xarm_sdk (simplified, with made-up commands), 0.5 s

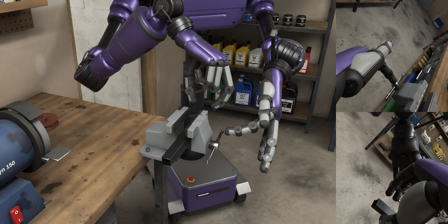R 753 -305 122, 15 -14 -98, 70 71 1, 56, tips 26 41 218, 41 123 219, 11 123 219, -18 70 115, -37 69 104. L 882 -293 107, -17 -91 -37, -89 -1 45, 0, tips 97 -182 131, 37 -128 220, 8 -268 178, -31 -254 170, -68 -210 155. Camera 1644 -776 565, -84 32 -44, 35 94 0
right.set_servo_cartesian([753.2, -305.2, 121.8, 179.7, 11.9, 135.4])
right.set_gripper_position(281)
right.move_thumb(26.3, 41.3, 217.6)
right.move_index(41.4, 123.1, 219.2)
right.move_middle(10.8, 123.1, 219.1)
right.move_ring(-17.6, 70.3, 115.4)
right.move_little(-37.2, 68.5, 104.4)
left.set_servo_cartesian([882.0, -292.8, 106.7, 129.7, -54.4, -44.9])
left.set_gripper_position(0)
left.move_thumb(97.3, -181.6, 130.8)
left.move_index(36.5, -128.2, 219.6)
left.move_middle(7.8, -268.5, 178.0)
left.move_ring(-31.2, -253.6, 170.3)
left.move_little(-68.4, -210.1, 155.5)

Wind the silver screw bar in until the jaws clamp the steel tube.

right.set_servo_cartesian([755.8, -305.8, 98.4, 179.7, 11.9, 135.4])
right.set_gripper_position(204)
right.move_thumb(26.5, 49.0, 217.5)
right.move_index(41.4, 115.6, 219.2)
right.move_middle(10.8, 113.8, 219.1)
right.move_ring(-17.3, 70.4, 115.4)
right.move_little(-36.9, 68.6, 104.8)
left.set_servo_cartesian([873.4, -299.1, 106.8, 129.6, -54.4, -44.9])
left.move_thumb(97.7, -181.3, 130.7)
left.move_index(36.6, -128.3, 219.6)
left.move_middle(7.6, -268.8, 178.2)
left.move_ring(-30.8, -253.7, 170.2)
left.move_little(-69.3, -214.3, 149.7)
